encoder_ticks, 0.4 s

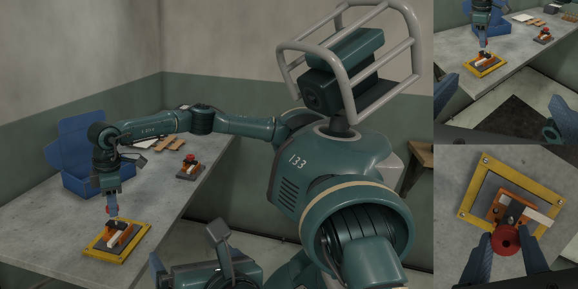R joints 96 4 -91 53 -85 93 -158, 570 -16 103, 0 0 -100, -46 89 0, 31. L joints -18 56 53 131 126 -76 138, 319 277 237, 43 -84 -34, -90 -41 -14, 110. Torso joints 335. Base. Camera 275 639 585, 3 -92 -39, -100 -5 4
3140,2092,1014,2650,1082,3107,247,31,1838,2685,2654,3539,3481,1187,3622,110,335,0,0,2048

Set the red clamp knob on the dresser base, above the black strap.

3123,2100,1005,2690,1072,3087,298,20,1838,2685,2654,3539,3481,1187,3622,110,335,0,0,2048
